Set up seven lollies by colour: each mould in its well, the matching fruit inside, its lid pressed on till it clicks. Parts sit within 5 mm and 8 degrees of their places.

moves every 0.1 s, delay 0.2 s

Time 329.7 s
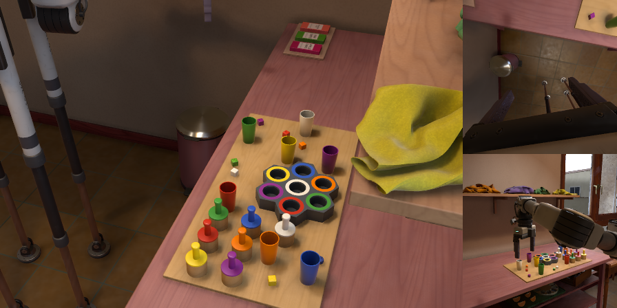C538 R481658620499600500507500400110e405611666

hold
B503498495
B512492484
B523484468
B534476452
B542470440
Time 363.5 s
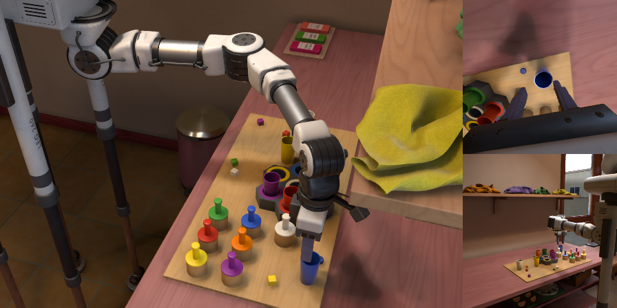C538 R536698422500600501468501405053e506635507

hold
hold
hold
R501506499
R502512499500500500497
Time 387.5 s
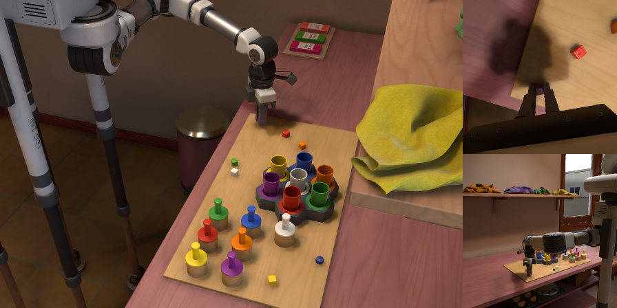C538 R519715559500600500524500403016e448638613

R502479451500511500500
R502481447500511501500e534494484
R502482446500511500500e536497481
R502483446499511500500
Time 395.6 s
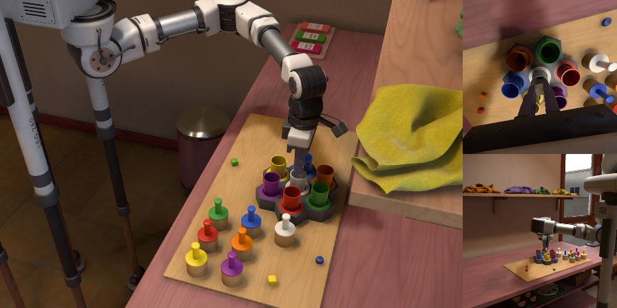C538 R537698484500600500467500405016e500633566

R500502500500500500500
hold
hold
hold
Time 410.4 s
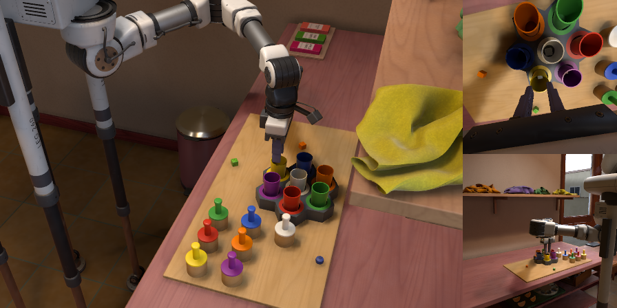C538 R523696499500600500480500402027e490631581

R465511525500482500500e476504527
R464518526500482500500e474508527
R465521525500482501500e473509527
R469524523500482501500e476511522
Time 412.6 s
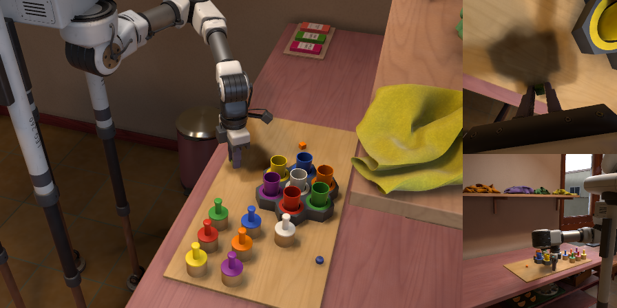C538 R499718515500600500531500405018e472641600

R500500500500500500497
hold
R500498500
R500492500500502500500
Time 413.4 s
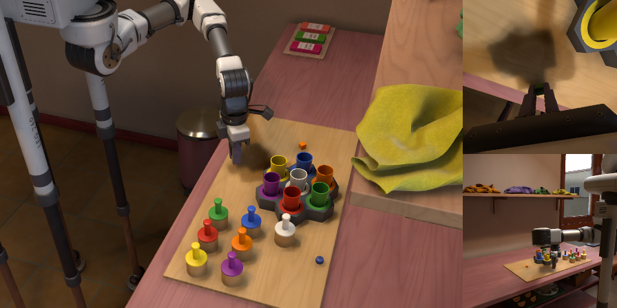C538 R501709513500600500524500403016e473637599

R534468469500513500500e531491470
R539477465500513500500
R542483463500513500500
R542489462500513500500
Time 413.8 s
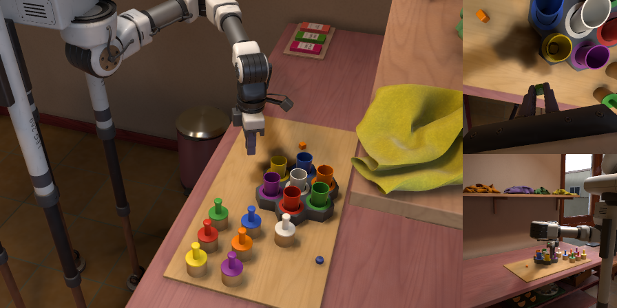C538 R516697501499600500505500400016e485631588

R543492462500513500500
R543494462500513500500
R543495462500513499500
R542497463500513499500
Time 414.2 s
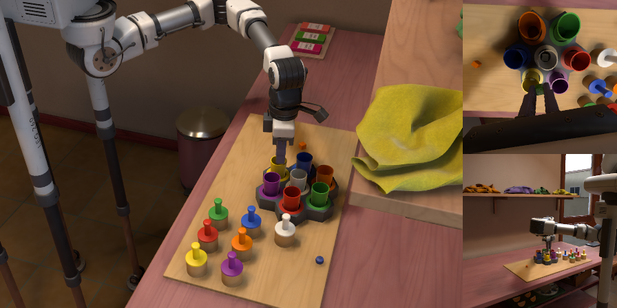C538 R533694485499600501486500401016e497631570

R539500465499513499500
R530504474499511499500
R519506484500508499500
R509505494
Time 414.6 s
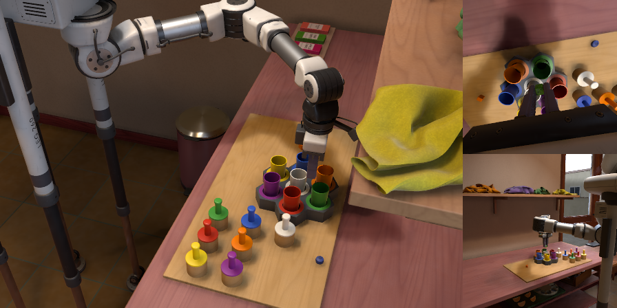C538 R546693473499600500471500404016e504632553

R503502498
hold
hold
hold
hold
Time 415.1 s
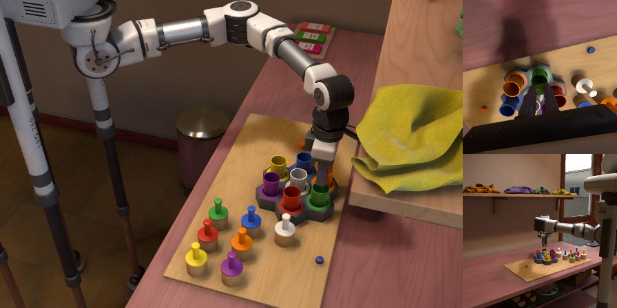C538 R549695471500600500468500405016e505633550

hold
R500500501
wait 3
R500506501
R500512501
R500513501
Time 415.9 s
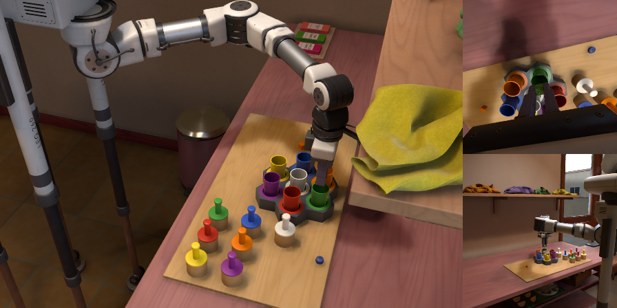C538 R549695471500600500468500405016e505633551

R500509500500500500512
R500505500
hold
hold
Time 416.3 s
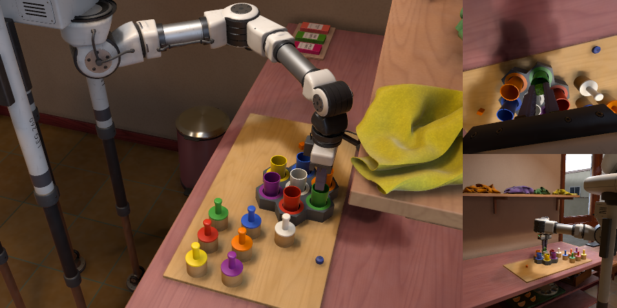C538 R549699472500600501468500405016e505635551

hold
hold
hold
hold
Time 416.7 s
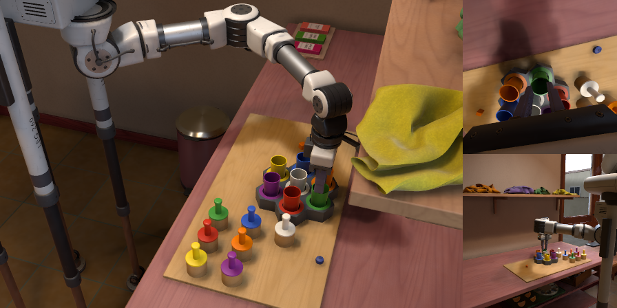C538 R549700472500600500468500405028e505635551

R500495497
R499491491
R497492478
R496498465
R496505456
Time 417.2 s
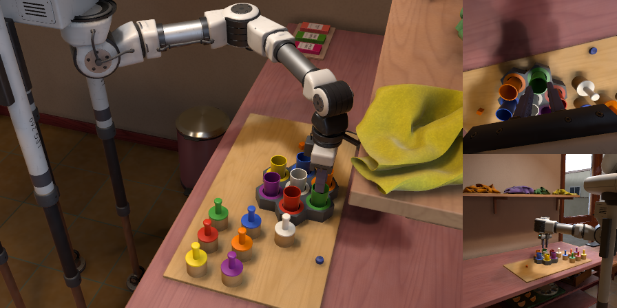C538 R548697466500600500468500405028e506634548

R495511452
R495516451
R495519452
R496523456
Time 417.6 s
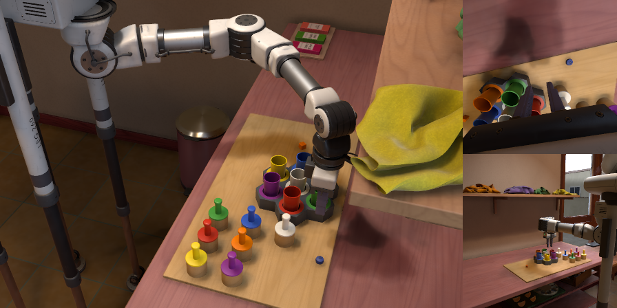C538 R546702447500600501468501405028e508636530

R496525463
R497522476
R499516488
R500509497
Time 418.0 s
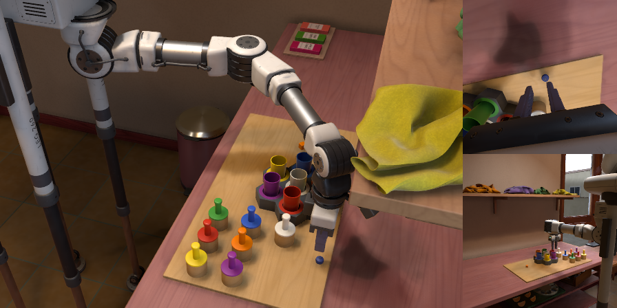C538 R545711433500600501468501405028e508641515

hold
R500500500
hold
hold
R500506500
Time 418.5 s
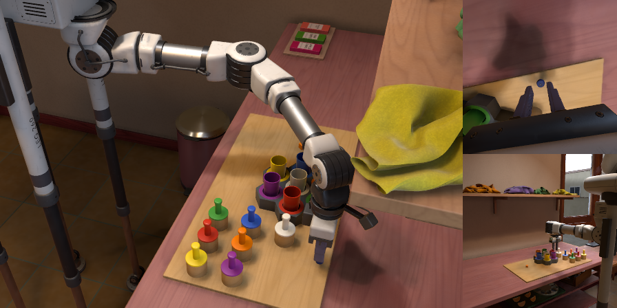C538 R544712433500600501468501405028e507643514

R500511500500500500497
R500514500
R500511499
R500508500500500500497
R500505500
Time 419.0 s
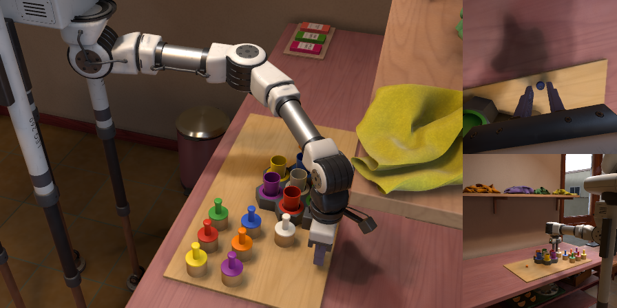C538 R544717433500600501468501405025e507645514

R501503500500500500497
hold
R500500500500500500497
hold
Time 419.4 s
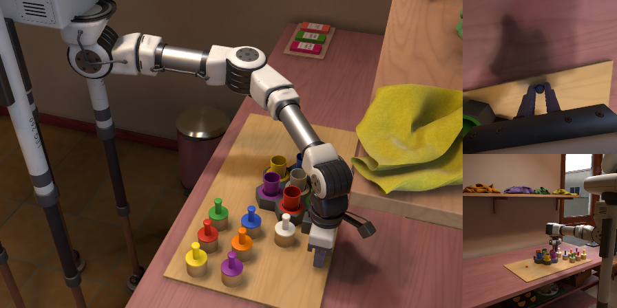C538 R545718433500600501468501405019e507646514

hold
hold
R500492501
R500482503
R500469513
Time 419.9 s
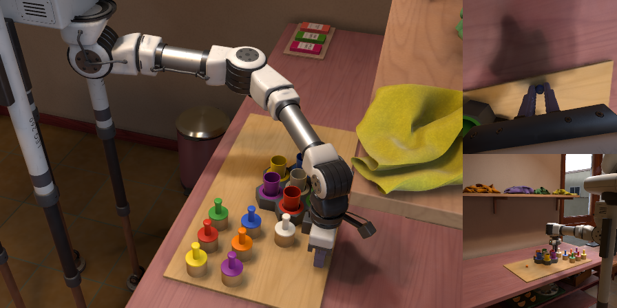C538 R545718433500600501468501405017e507645514

R499462524
R499463537
R499470547e500486549
R499478553
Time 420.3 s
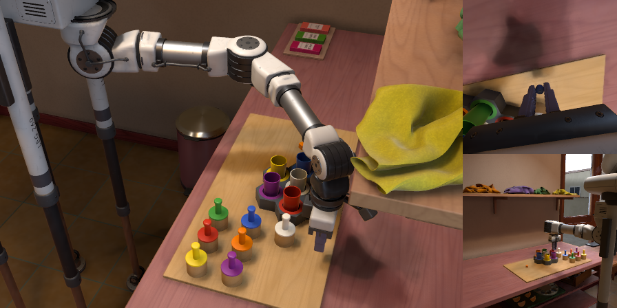C538 R544704442500600501468501405017e508638524

R498484556
R498487557
R498490558
R499493558
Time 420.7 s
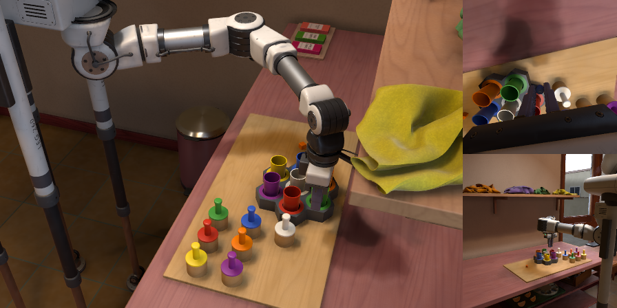C538 R544697461500600500468500405017e506634546

R499495557
R499496556
R498497553
R499501540500500500500
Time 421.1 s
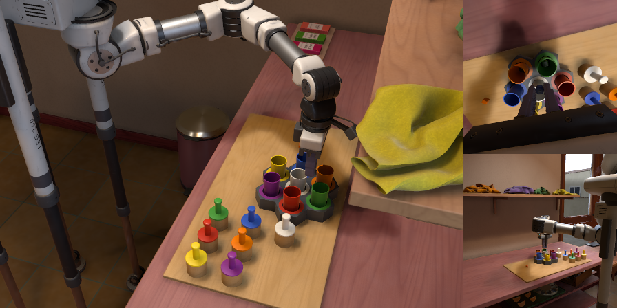C538 R543694488500600500468500405017e499632567

R500505525
R500505511
hold
hold
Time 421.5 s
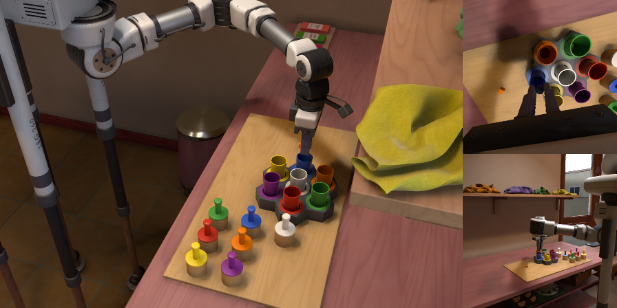C538 R543695499500600500468500405017e494632576

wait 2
R500506500
R499511500
R499513500
R500510500500500500512
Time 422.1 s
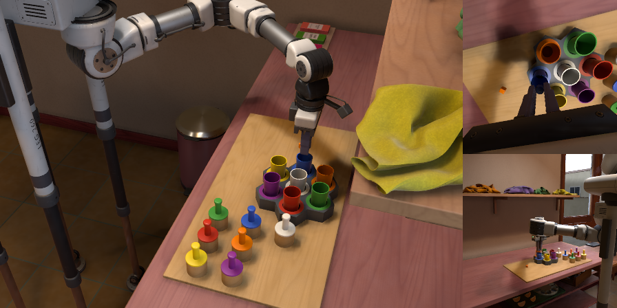C538 R543696500500600500468500405017e494633576

hold
hold
R500500500
hold
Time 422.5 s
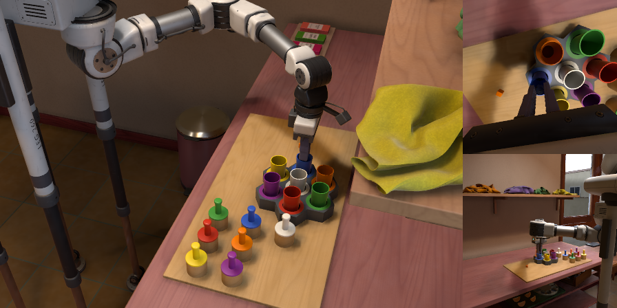C538 R543699500500600500468500405029e494634576

hold
R500496501500497500500
R500491503500493500500
R501489511500488500500
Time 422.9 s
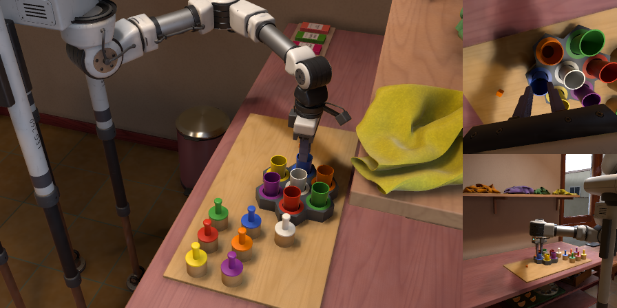C538 R543700500500600500468500405029e494634576

R502491519500484500500
R503497529500481500500
R504505535500481500500
R505511539500481500500
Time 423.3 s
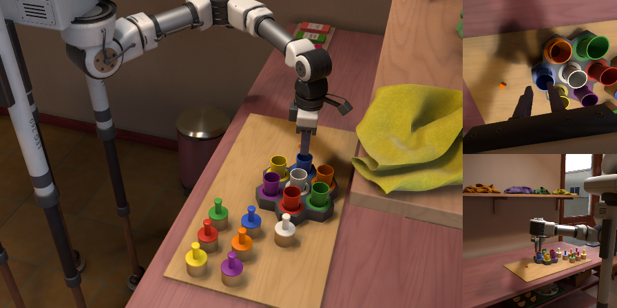C538 R543696505500600500486500401029e491632580

R505515540500481500500
R505518539500481500500
R504520536500481500500e485512517
R504522530500481500500e488514514
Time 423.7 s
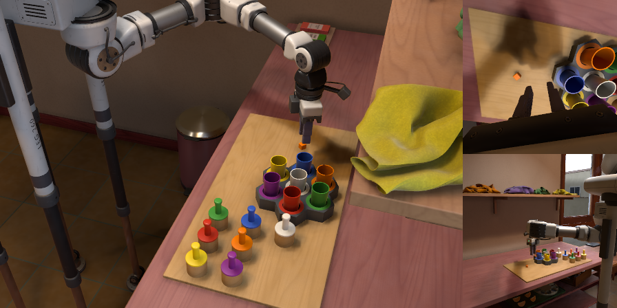C538 R545700521500600500514500401029e484634589

R503523523500481500500
R502518514500485500500
R500514507501489500500
R500506501500494500500
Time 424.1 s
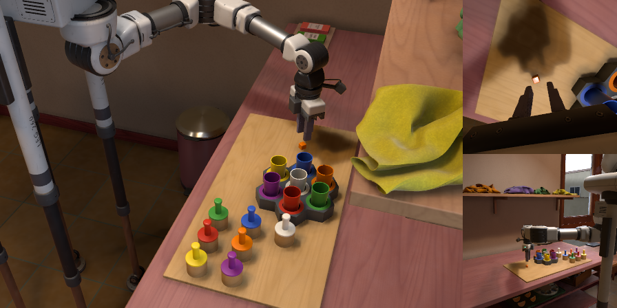C538 R547709532500600500540500408029e480639593

R500502500
R500500500500500500500
hold
hold
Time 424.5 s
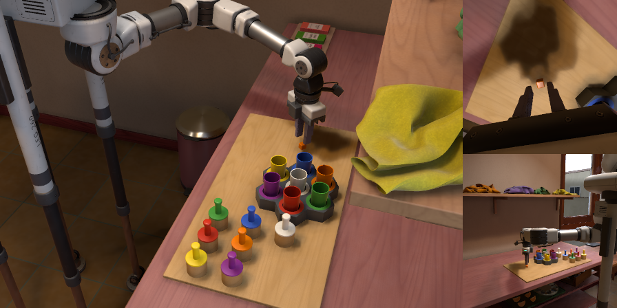C538 R547712533500600500546500411029e480640593

hold
R500506500500500500497
R500511499500500500496
R500514499
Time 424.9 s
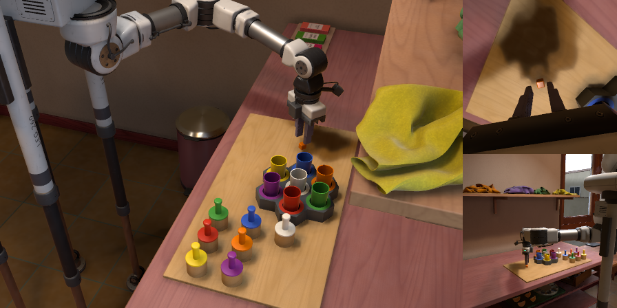C538 R547712533500600500546500411029e480640593

R500512500
R500509500500500500497
R500506500
R500503500500500500497
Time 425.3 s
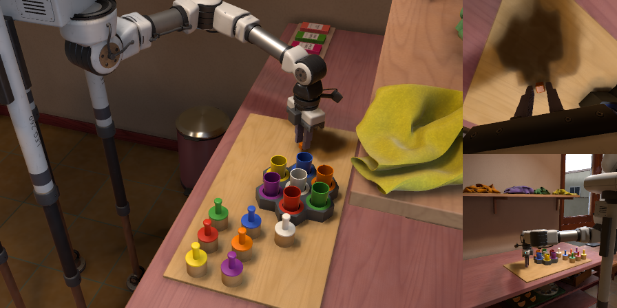C538 R547717533500600500546500411022e481643593

hold
R500500500500500500497
hold
hold
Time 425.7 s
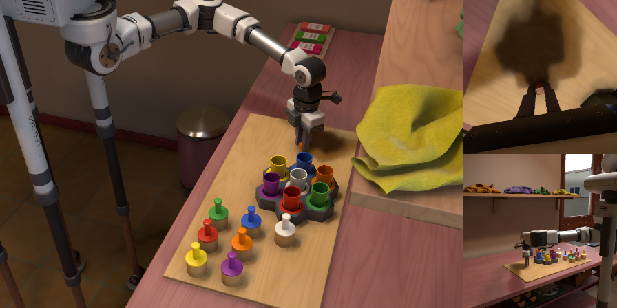C538 R547718533500600500546500411016e481643593

R500493500500503500500
R500485498500507500500
R501473492500512500500
R503465483500516500500
R505464472500519500500
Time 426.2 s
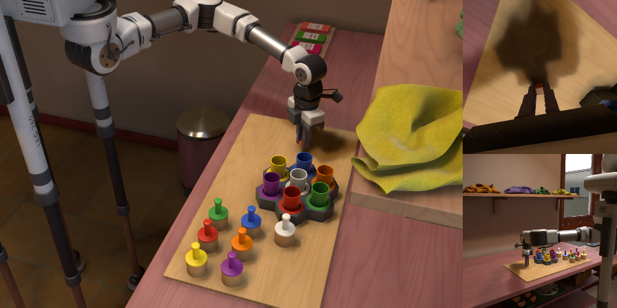C538 R547714532500600500540500408016e481640592

R506469462500519500500
R507477455500519500500
R508482451500519500500
R507487449500519500500
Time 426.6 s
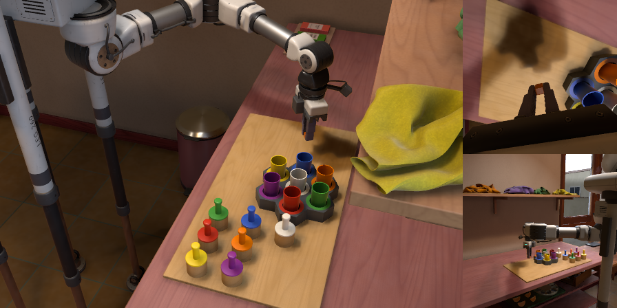C538 R549699518500600500512500401016e489634584

R508490450500519500500
R508493452500519500500
R507495455500519500500
R505498466500515500500
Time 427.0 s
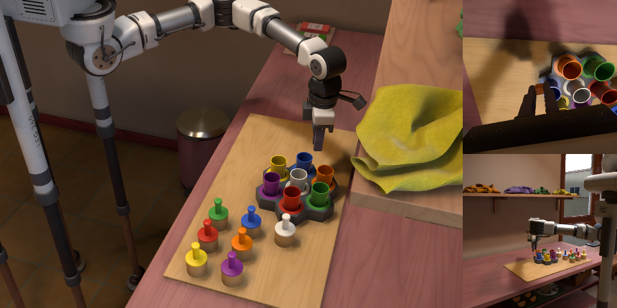C538 R552695497500600501485500401016e498632569

R503500479500511500500
R502501491499506500500
hold
hold
